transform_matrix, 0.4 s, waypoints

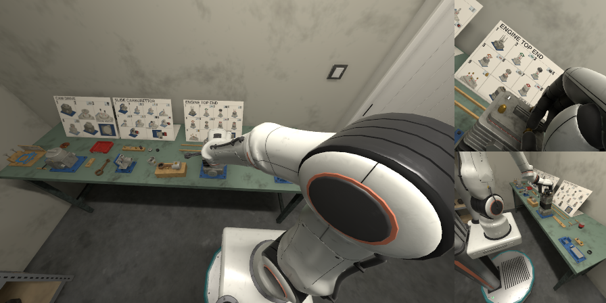R 548 250 1032, 30 2 -95, 95 6 30, 0, tips 25 53 155, 26 80 157, 9 62 105, -14 57 94, -31 56 84. Base. Head 3 49. Camera 17 161 1634, 65 3 -76, 5 -100 0
matrix: -0.069 0.952 0.299 0.548 0.998 0.065 0.023 0.250 0.002 0.300 -0.954 1.032; gripper: 0.000; thumb: 0.025 0.053 0.155; index: 0.026 0.080 0.157; middle: 0.009 0.062 0.105; ring: -0.014 0.057 0.094; little: -0.031 0.056 0.084
base: 0.000 0.000 0.000
head: 0.053 0.862

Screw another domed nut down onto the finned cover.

matrix: 0.258 0.921 0.291 0.549 0.966 -0.247 -0.077 0.250 0.001 0.301 -0.954 1.032; thumb: 0.025 0.060 0.151; index: 0.028 0.071 0.154; middle: 0.009 0.062 0.102; ring: -0.014 0.057 0.091; little: -0.030 0.056 0.082
